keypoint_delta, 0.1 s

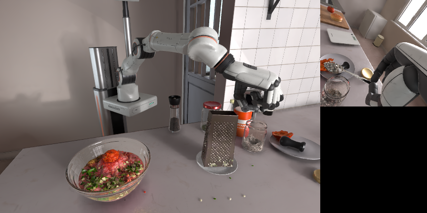R 322 222 505, 27 96 1, 86 -23 -45, 0, tips 24 54 155, 26 76 157, 9 62 98, -14 58 87, -30 57 79. Camera 408, -1 35 93, 100 3 0

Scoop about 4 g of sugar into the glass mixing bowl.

R481486501502499514501500511t501503499i501496497m500500500r500500500l501500500
